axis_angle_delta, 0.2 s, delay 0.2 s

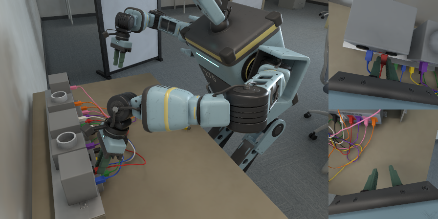R 448 -363 194, 28 10 -95, 33 -94 0, 32. L 674 251 138, 43 -1 -90, 0 -100 1, 16. Base. Camera 721 828 680, -34 -78 -53, -91 40 0

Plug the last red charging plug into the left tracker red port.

right position: 0.2 0.0 -0.1; rotation: 0.04 1.00 -0.03 0.1
left position: 1.2 0.1 -0.1; rotation: -0.02 -1.00 0.08 1.3; gripper: 0.8
base: 0.0 0.0 0.0
